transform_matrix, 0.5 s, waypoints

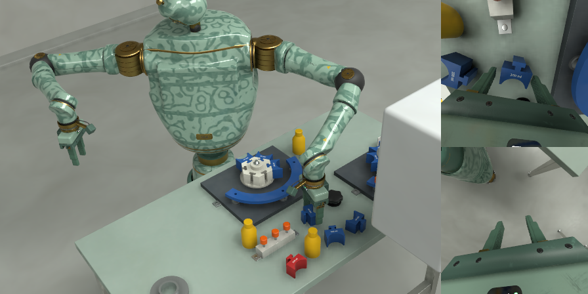R 334 -404 149, 0 0 -100, 99 -12 0, 47. L 475 372 16, 0 0 -100, -92 -39 0, 75. Base. Camera 1765 278 1244, -80 -11 -59, -7 99 -8
right matrix: 0.117 0.993 0.004 0.334 0.993 -0.117 -0.003 -0.404 -0.002 0.004 -1.000 0.149; gripper: 0.047
left matrix: 0.392 -0.920 0.004 0.475 -0.920 -0.392 -0.003 0.372 0.004 -0.002 -1.000 0.016; gripper: 0.075
base: 0.000 0.000 0.000

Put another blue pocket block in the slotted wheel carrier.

right matrix: 0.126 0.992 -0.002 0.334 0.992 -0.126 0.003 -0.404 0.003 -0.003 -1.000 0.149
left matrix: 0.392 -0.920 0.000 0.475 -0.920 -0.392 -0.009 0.371 0.008 0.004 -1.000 0.017; gripper: 0.044
base: 0.000 0.000 -0.001
